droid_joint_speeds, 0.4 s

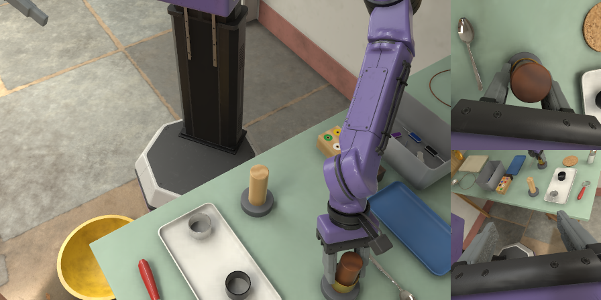R joints 121 59 78 118 129 59 -48, 420 -38 394, 0 82 -58, 99 -9 -12, 94. L joints 113 67 36 76 77 51 32, 562 580 65, 31 21 -92, 56 -83 0, 47. Torso joints 747. Camera 969 518 857, -58 -25 -78, -39 92 0

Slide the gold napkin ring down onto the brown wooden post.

[0.00, 0.00, 0.00, 0.00, 0.00, 0.00, 0.00, 0.00, -0.09, -0.04, 0.02, -0.05, 0.05, -0.07, 0.01, 0.58, 0.000]
